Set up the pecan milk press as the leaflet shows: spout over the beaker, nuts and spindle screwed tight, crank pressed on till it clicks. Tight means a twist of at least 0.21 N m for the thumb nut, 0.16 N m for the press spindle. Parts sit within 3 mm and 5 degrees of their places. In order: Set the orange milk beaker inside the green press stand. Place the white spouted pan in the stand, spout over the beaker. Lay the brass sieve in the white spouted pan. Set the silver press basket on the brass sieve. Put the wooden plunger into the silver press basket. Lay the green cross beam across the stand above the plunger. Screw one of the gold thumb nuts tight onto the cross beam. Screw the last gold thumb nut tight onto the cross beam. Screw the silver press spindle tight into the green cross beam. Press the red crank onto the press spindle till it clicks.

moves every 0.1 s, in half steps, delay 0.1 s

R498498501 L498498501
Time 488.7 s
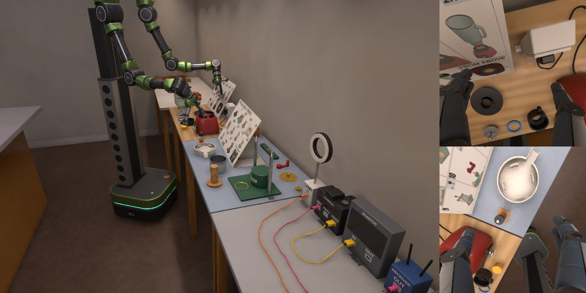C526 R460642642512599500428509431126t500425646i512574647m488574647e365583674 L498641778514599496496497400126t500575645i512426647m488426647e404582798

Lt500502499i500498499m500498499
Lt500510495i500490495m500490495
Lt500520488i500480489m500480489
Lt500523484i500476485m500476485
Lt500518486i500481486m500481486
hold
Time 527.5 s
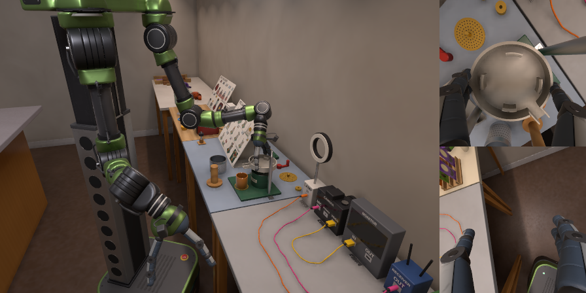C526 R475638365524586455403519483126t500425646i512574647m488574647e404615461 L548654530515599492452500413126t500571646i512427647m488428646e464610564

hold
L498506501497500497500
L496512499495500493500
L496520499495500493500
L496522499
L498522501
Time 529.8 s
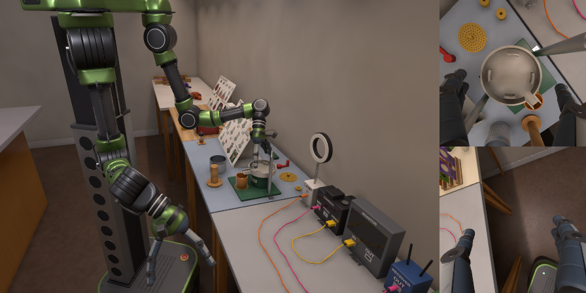C526 R475638365524586455403519483126t500425646i512574647m488574647e404615461 L548650530518598490452500413126t500582641i512418642m488418642e462611564

hold
L522494520501488502500t500497502i500504503m500504503
L544492541501474504500t500489504i500512504m500512504
L559492560502462506500t500489504i500512504m500513504
L561496565503456508500t500491503i500511502m500511502
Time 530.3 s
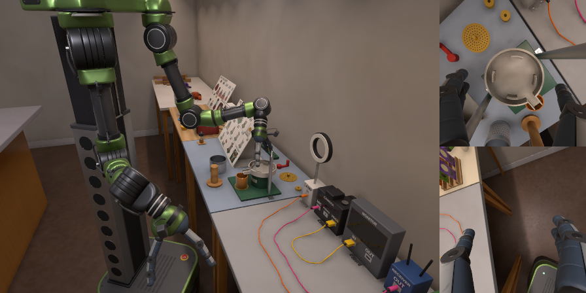C526 R475638365524586455403519483126t500425646i512574647m488574647e404615461 L553649535517598492461500408126t500574644i512428646m488428646e466610565

L559498564503452508500t500488501i500512501m500512501
L558498560503450508500t500487500i500512500m500513500
L556492550503450508500t500489500i500512500m500512500
L560484542501450508500t500489500i500511500m500512500
L561476527501452508500t500488500i500512500m500513500
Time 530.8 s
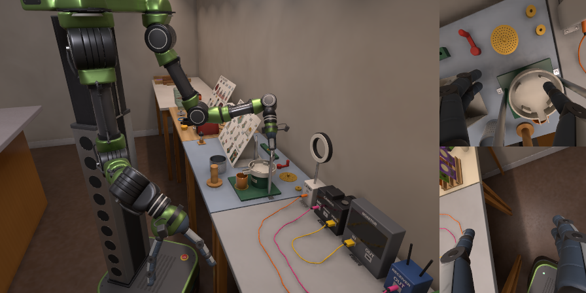C526 R475638365524586455403519483126t500425646i512574647m488574647e404615461 L565648546512599499495500400095t500557646i512446647m488446646e474606567

L564470518500450506500t500488500i500512500m500513500
L564466507500450506500t500489500i500512500m500512500
L561470499498450507500t500488500i500512500m500512500
L557492494498452505500t500488500i500512500m500512500
L550520493498452505500t500488500i500512500m500512500
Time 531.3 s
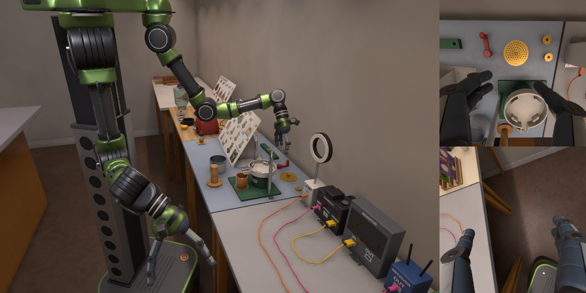C526 R475638365524586455403519483126t500425646i512574647m488574647e404615461 L578643548506600502530500405058t500539646i512464647m488464646e484601567

L538548495498452505500t500488500i500511500m500510500
L528566496498450505500t500494499i500504499m500504499
L518578496498450505500t500481494i500515496m500515496
L510588499497452503500t500495499i500504500m500503500
L504592499497458503500t500485495i500512497m500511497
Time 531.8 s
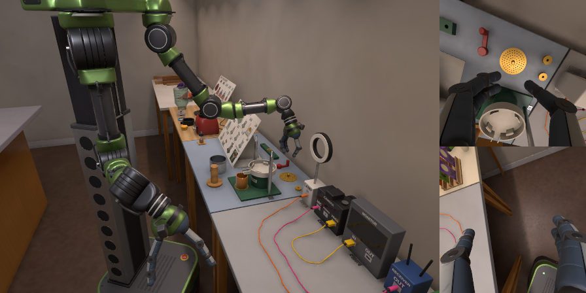C526 R475638365524586455403519483126t500425646i512574647m488574647e404615461 L585654547501600502558500418026t500521643i512478645m488478645e487599566

L501588502496466501500t500507503i500496502m500495502
L498572501498478501500t500507503
L498554501
L498534501
L498522501
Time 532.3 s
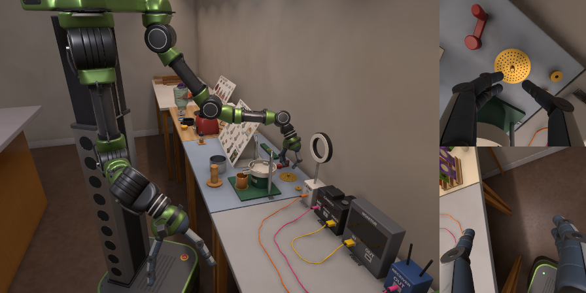C526 R475638365524586455403519483126t500425646i512574647m488574647e404615461 L585670547500600500572500431033t500525646i512476647m488475646e487598565

hold
hold
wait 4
L498496501
hold
hold
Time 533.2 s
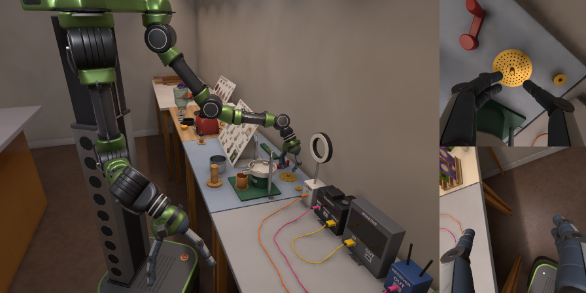C526 R475638365524586455403519483126t500425646i512574647m488574647e404615461 L585672547500600500572500431034t500526646i512475647m488475646e488598565

hold
L497518503t500495500i500504500m500504500
L497538503i500505500m500505500
L497548503t500494500i500505500
L499544503t500494500i500505500m500505500
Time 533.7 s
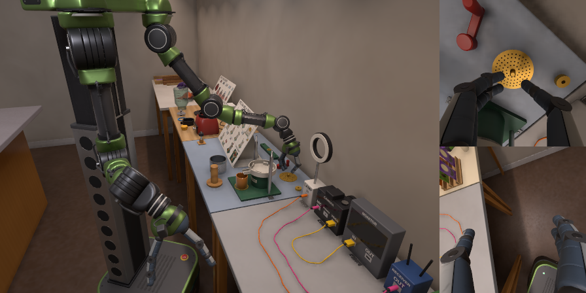C526 R475638365524586455403519483126t500425646i512574647m488574647e404615461 L585677547500600500572500431025t500521646i512480647m488479646e489597565

L499532503t500494500i500505500m500505500
L496522501t500494500i500505500m500505500
Lt500494500i500505500m500505500
Lt500494500i500505500m500505500
Lt500494500i500505500m500505500
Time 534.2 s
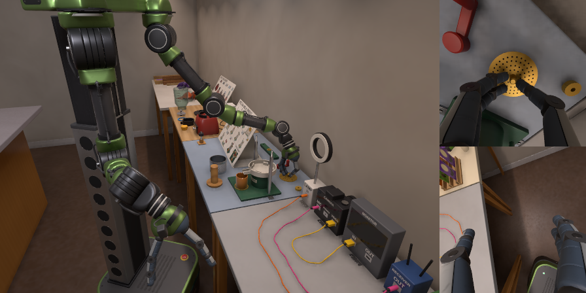C526 R475638365524586455403519483126t500425646i512574647m488574647e404615461 L585681547500600500572500431009t500512646i512486647m488486647e491596565

Lt500494500i500506500m500505500
Lt500500499i500501499m500505500
Lm500505500
Lm500505500
Lt500496499i500503499m500501499
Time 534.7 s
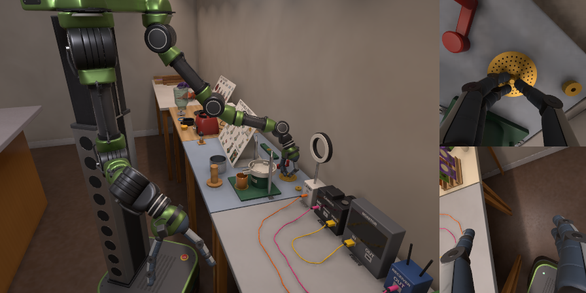C526 R475638365524586455403519483126t500425646i512574647m488574647e404615461 L585682547500600500572500431004t500511646i512487647m488493647e491596565

Lt500491497i500507498m500503498
Lt500487495i500510497m500506497
L498482501498500501500t500487494i500512495m500507496
L498456501t500489495i500513495m500505498
L496422499495500504500
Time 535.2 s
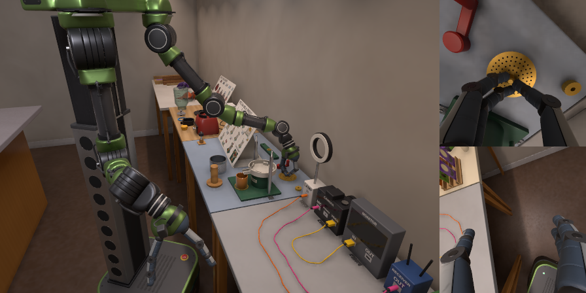C526 R475638365524586455403519483126t500425646i512574647m488574647e404616461 L585679547500600500572500431000t500507644i512486647m488498644e490596565

L490396497492500507500i500514495m500503499
L478380493488500513500t500491496
L466374487486500514500
L444384475488500513500
L421400464
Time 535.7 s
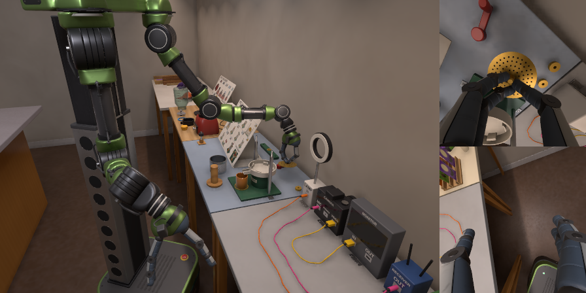C526 R475638365524586455403519483126t500425646i512574647m488574647e404615461 L579655544493599491572499431000t500507644i512486647m488498644e485600566

L401420455499500503500
L388438447507500495500
L381456445511500490500
L382472444515500488500i500515494
L394488453511500490500
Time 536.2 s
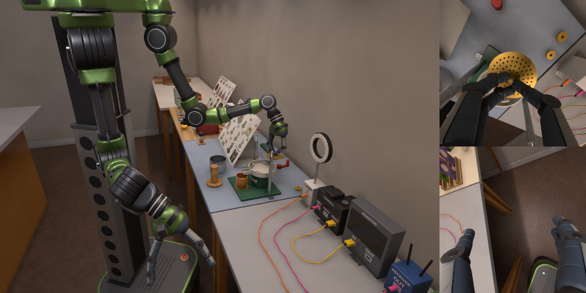C526 R475638365524586455403519484126t500425646i512574647m488574647e404615461 L559645535497600496572500431000t500507644i512486647m488498644e465610563

L414504461508500493500
L440518475
L466528487
L485528495
L496524499
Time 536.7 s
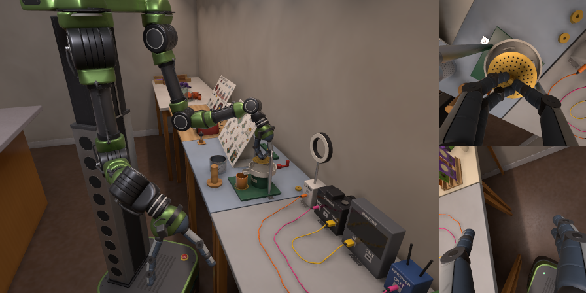C526 R475638365524586455403519483126t500425646i512574647m488574647e404615461 L547649529500600500572500431000t500507644i512486647m488498644e454613563

L498514501
L498506501
hold
hold
hold
L503512497514500504500
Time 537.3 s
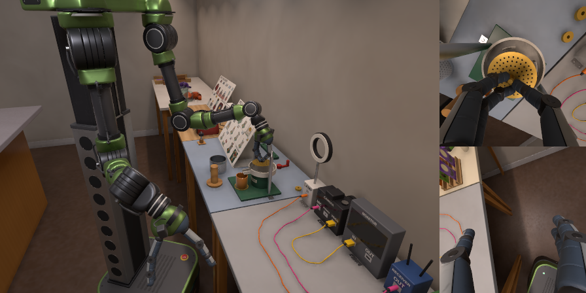C526 R475638365524586455403519483126t500425646i512574647m488574647e404615461 L547650529500600500572500431000t500507644i512486647m488498644e453613563

L506524494525500506500
L506530494524500506500
L503532497514500504500t500492497i500516493
L500528500
L497528503
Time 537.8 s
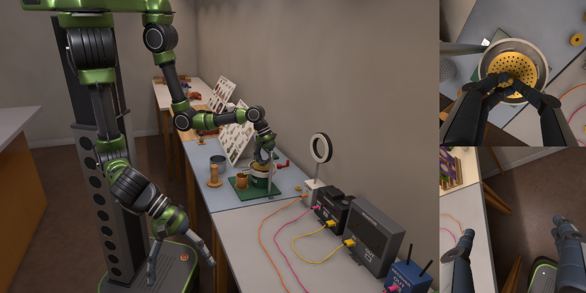C526 R475638365524586455403519483126t500425646i512574647m488574647e404615461 L548656528496599511572510432000t500508645i512487647m488498644e456612561

L497524503
L497520503
L498512501
hold
hold
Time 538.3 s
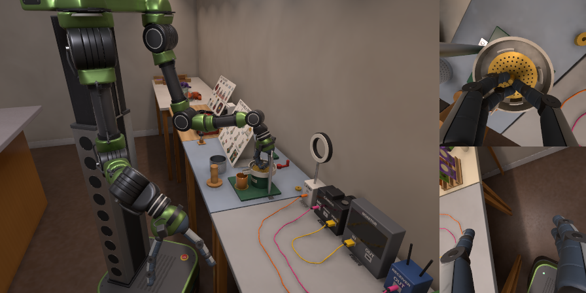C526 R475638365524586455403519483126t500425646i512574647m488574647e404615461 L548660529497599511572510432000t500508645i512487647m488498644e456612561

hold
Lt500496498i500508497m500501499
L498498501t500499500i500501500m500501500
L498496501t500502500i500499500m500498500
L498490501t500503500i500498500m500497500
L499476503t500504500i500497499m500496500
L497460503t500509500i500493499m500489501
L482452510502502495500t500516500i500486499m500480502
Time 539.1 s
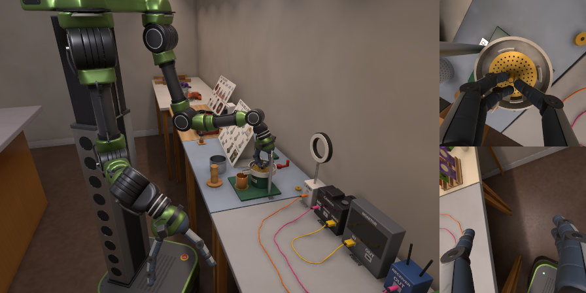C526 R475638365524586455403519483126t500425646i512574647m488574647e404615461 L548657529497599511572510431008t500513645i512482647m488493644e456612561

L461454522503504490500t500523500i500479499m500473502
L436458534507506483500t500526501i500475500m500470502
L416458545510508475500t500527500i500473500m500470501
L407456548511510473500t500527500i500473500m500471500
L407458550511512473500t500525499i500475499m500473499
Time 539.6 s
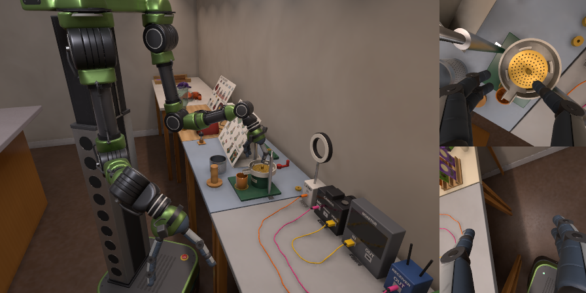C526 R475638365524586455403519483126t500425646i512574647m488574647e404615461 L534647536512598517570504428093t500555646i512443647m488447647e440615566

L419462546509510478500i500486499
L431470539508508482500
L454480527m500497500
L475490513502502495500
Lt500501500
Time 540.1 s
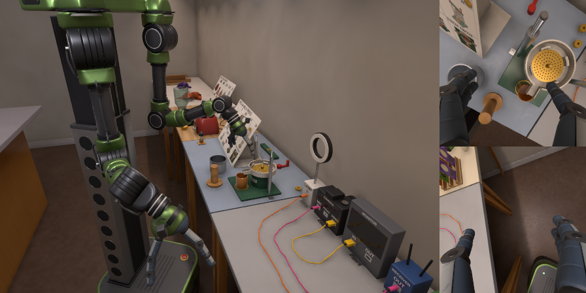C526 R475638365524586455403519483126t500425646i512574647m488574647e404615460 L524642542522595520566500425117t500567645i512433646m488433647e423615573

hold
hold
hold
hold
L497500503
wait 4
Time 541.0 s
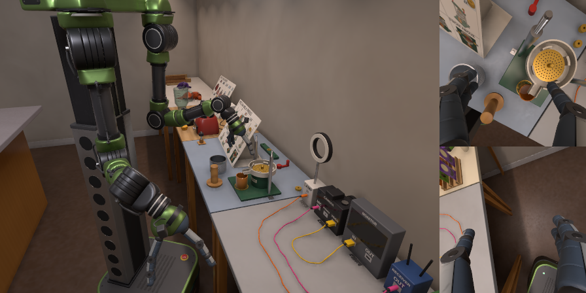C526 R475638365524586455403519483126t500425646i512574647m488574647e404615460 L524642542522595520566500425118t500568645i512433646m488433647e422615573

B492500500
B479501499
B465502498
B453503498
B444504498
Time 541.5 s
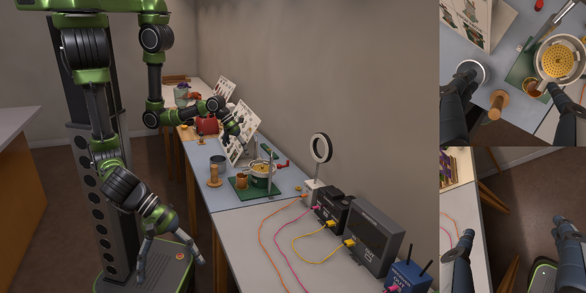C526 R459638370524586455403519484126t500425646i512574647m488574647e391616465 L508642547522595520566500425118t500568645i512433646m488433647e409615577

L495498504 B439505498
B439504497
B444504497
B452503498
B463502499
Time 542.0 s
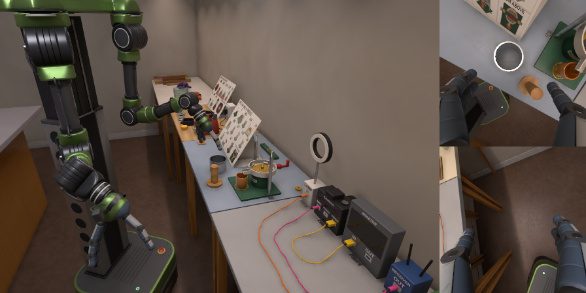C526 R430638379524586455403519485126t500425646i512574647m488574647e362615475 L482642556523595520565500424118t500568645i512433646m488433647e382615587

L504502499500500500500 B476501499
B490501499
hold
L508504499
hold
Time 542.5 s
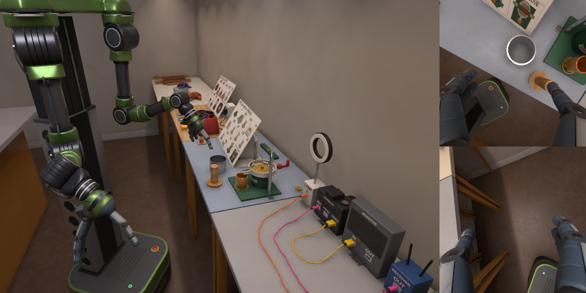C526 R425638381524586455403519485126t500425646i512574647m488574647e356615477 L477642557523595520565500424118t500568645i512433646m488433647e376615590

hold
hold
L509508512507504491500
L530524517515508482500
L544534520521510475500
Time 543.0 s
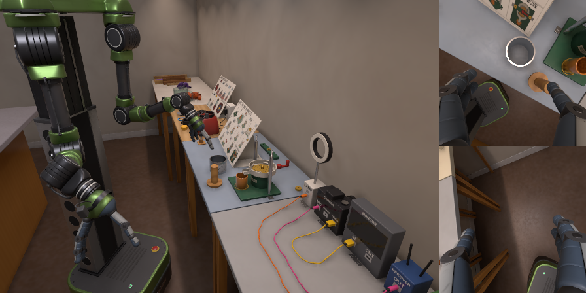C526 R424638381524586455403519485126t500425646i512574647m488574647e356615478 L478643558527594522564500423118t500568645i512433646m488433647e375615590

L546536519523512470500
L541532519522512468500
L537532520522514468500
L536532523522514466500
L539534524522512466500
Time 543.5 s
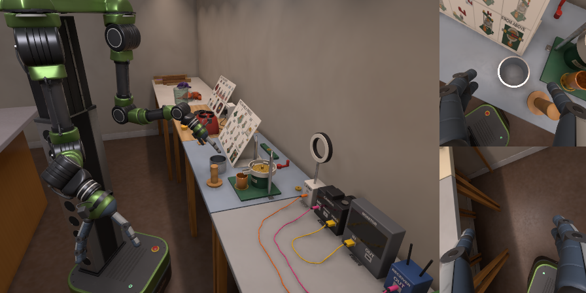C526 R425638381524586455403519485126t500425646i512574647m488574647e356615477 L489651563550580534556500417118t500568645i512433646m488433647e372614591

L536540523519510470500
L533544520515508477500
L520544514510506486500
L509540507505504492500
L501530504
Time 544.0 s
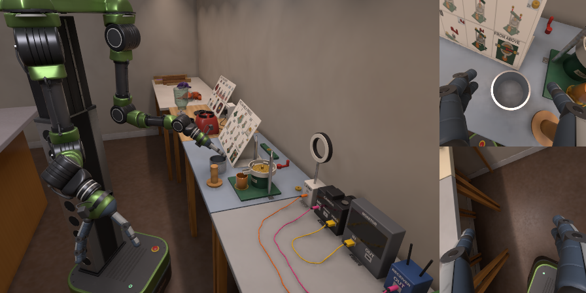C526 R425638381524586455403519485126t500425646i512574647m488574647e356615477 L495659566561570538552500415118t500568645i512433646m488433647e371614591

L499520503
L498510501
hold
hold
hold
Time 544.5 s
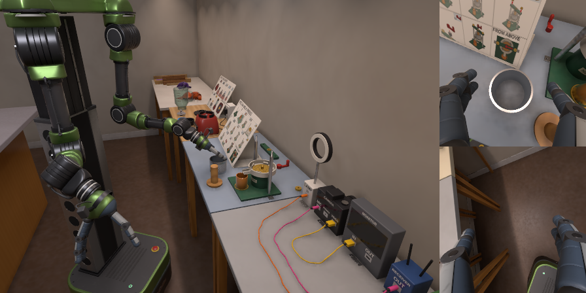C526 R425638381524586455403519485126t500425646i512574647m488574647e356615477 L494661566562569537552500415118t500568645i512433646m488433647e371614591

hold
hold
hold
L501498502
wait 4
L496524501t500494500i500506500m500505500
L496548501
